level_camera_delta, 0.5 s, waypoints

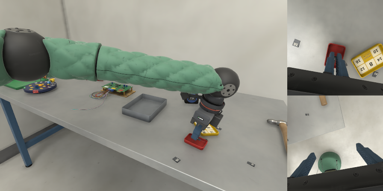R 365 136 160, 0 100 0, 84 0 -55, 110. L 189 347 447, -16 98 14, 65 0 76, 7. Camera 381, 1 40 91, 100 -1 0

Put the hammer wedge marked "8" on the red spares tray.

R500500500500500500500 L503511499500500500493
